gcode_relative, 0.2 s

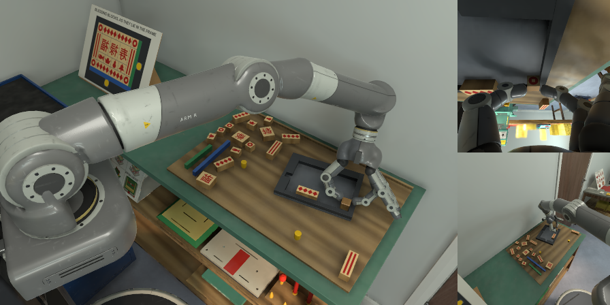R 708 -103 40, -38 -33 -86, 57 -82 6, 24, tips 0 -24 158, 30 124 157, 0 22 160, -30 125 157. Camera 124 -485 805, 36 64 -68, 87 -49 0

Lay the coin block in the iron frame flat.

G91 G1 X0.0 Y0.0 Z0.0 A0.0 B0.0 C0.0 S22.3
M100 (thumb) 0.0 1.5 -0.2
M100 (middle) 0.0 -1.9 0.7
